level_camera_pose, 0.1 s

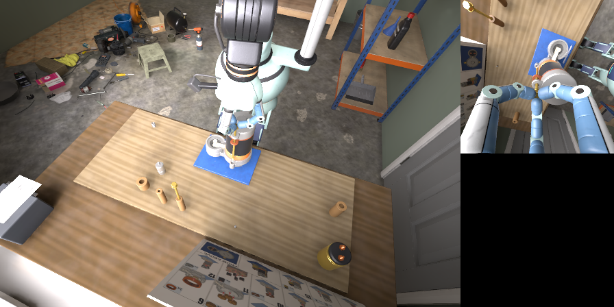R 29 402 358, -2 100 0, 53 0 85, 7, tips 0 -12 132, 10 5 132, -10 5 132. Base. Camera 1438, 3 82 57, 100 -4 0
R507600340498600500553500585007t500500500i500500500m500500500 B500500500

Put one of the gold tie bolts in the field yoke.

R507602340498600500553501585000t500508494i493493494m508494494
